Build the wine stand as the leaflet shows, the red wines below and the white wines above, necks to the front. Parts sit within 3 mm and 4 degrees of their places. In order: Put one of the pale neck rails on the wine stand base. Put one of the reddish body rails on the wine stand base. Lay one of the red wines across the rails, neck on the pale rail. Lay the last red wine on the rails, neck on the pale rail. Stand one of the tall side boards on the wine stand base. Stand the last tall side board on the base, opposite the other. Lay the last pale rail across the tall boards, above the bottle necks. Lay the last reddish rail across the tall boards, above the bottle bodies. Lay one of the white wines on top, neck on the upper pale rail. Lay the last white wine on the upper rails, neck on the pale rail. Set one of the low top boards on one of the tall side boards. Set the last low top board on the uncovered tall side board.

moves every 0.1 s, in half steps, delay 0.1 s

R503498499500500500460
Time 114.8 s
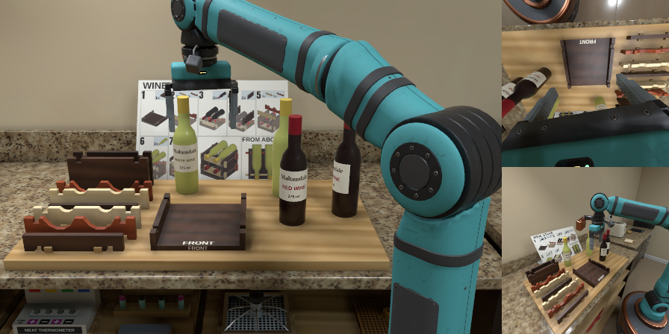C520 R476572497500600500402500481110

R496500498500504500460
R487506499500508500460
R468518500500522500460
R447530502500540500466
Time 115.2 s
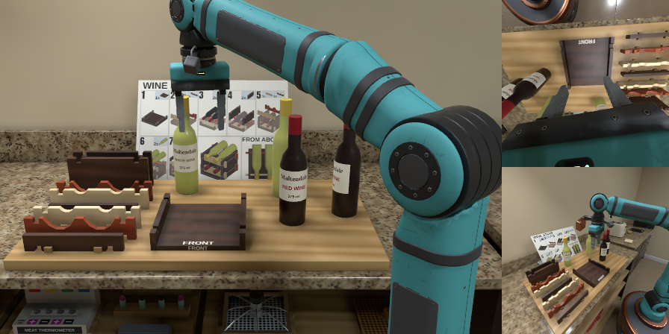C520 R475573497500600500401500484056

R424544505500560500500
R408554507500574500500
R397560509500584500500
R389562506502588501500
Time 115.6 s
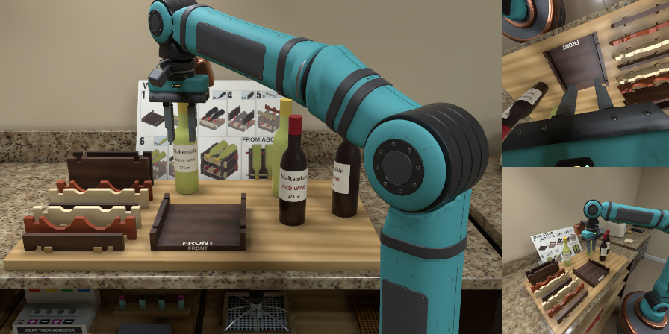C520 R463580498500600500401500515032

R386562509502588501500
R384562508501588503500
R382560507499588502500
R381560509499590502500
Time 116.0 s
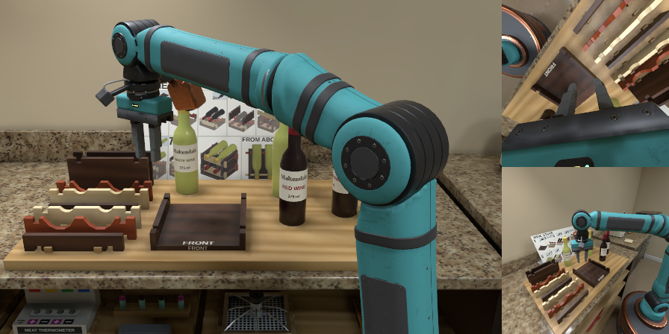C520 R445590499500600500420500560032

R380560508500590500500
R381562509500588500500
R388560508499584502500
R398560505499578502500
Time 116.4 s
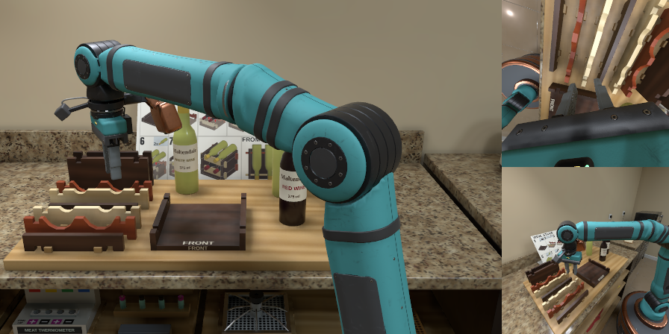C520 R426600501501600500457500590032

R418554505499568502500
R440550503500556500500
R464544503500540500500
R485534500
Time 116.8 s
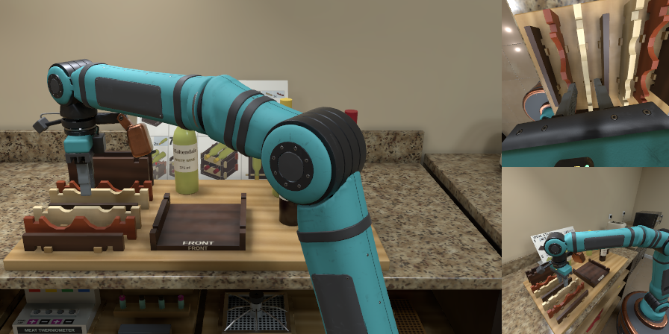C520 R412609502500600500493500600032

R496524498
hold
hold
hold
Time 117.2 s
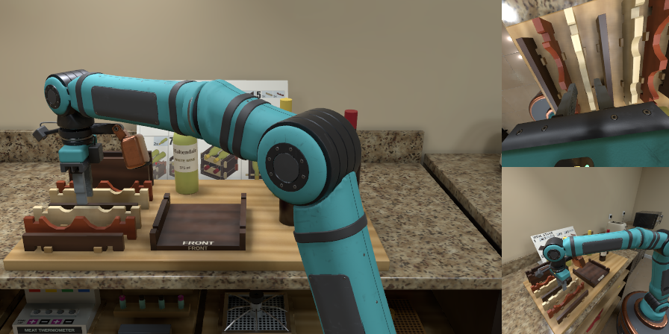C520 R411614502500600500500500600032

hold
hold
hold
R503494499
R505492498
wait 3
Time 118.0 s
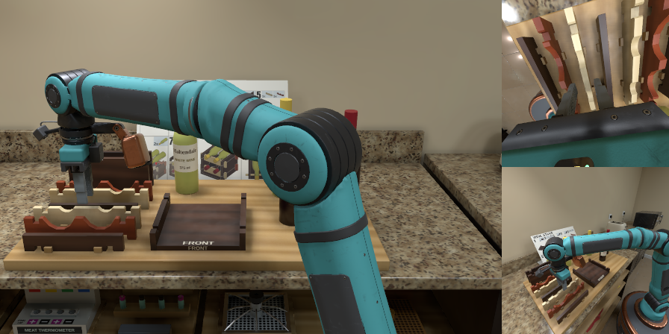C520 R411613502500600500499500600032

hold
R501510498
R500522500501502503500
R500546500
R500560500
